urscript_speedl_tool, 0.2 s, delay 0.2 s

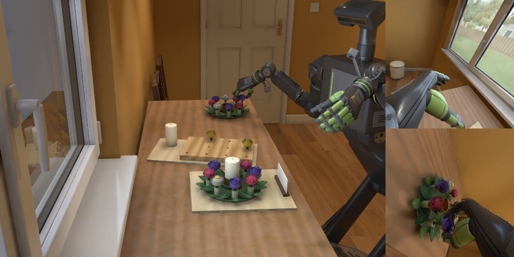R 257 655 2157, -5 80 59, -100 0 -9, 33, tips 14 23 124, 24 70 125, 6 71 125, -10 43 56, -22 42 50. L 345 396 1119, -84 53 7, 12 6 99, 96, tips 15 12 123, 21 -106 124, 4 -106 125, -13 -107 122, -28 -104 102. Base. Camera 1585, 0 36 93, 100 1 0

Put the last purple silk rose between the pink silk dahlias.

speedl(in_tool([0.020, 0.002, 0.024, 0.00, 0.00, 0.00]), a=5) # right
rq_move(207) # right
set_thumb([0.000, 0.000, 0.000]) # right
set_index([0.000, 0.000, 0.000]) # right
set_middle([0.000, 0.000, 0.000]) # right
set_ring([0.000, 0.000, 0.000]) # right
set_little([0.000, 0.000, 0.000]) # right
speedl(in_tool([0.000, 0.000, 0.000, 0.00, 0.00, 0.00]), a=5) # left
rq_move(0) # left
set_thumb([0.000, 0.000, 0.000]) # left
set_index([0.000, 0.000, 0.000]) # left
set_middle([0.000, 0.000, 0.000]) # left
set_ring([0.000, 0.000, 0.000]) # left
set_little([0.000, 0.000, 0.000]) # left
set_base([0.000, 0.000, 0.00])
